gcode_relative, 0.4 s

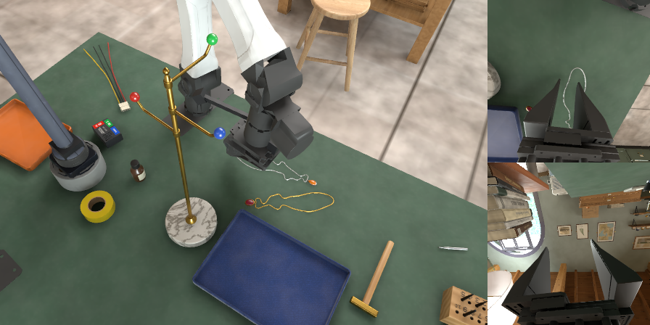R 350 -300 127, 99 5 -15, -7 99 -10, 75. L 222 239 37, -13 0 -99, -5 100 1, 30. Camera 514 -140 678, -32 46 -83, 78 62 4

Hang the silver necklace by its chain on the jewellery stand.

T2 G91 G1 X-0.7 Y0.0 Z-2.5 A0.0 B0.7 C-1.1 S30.0
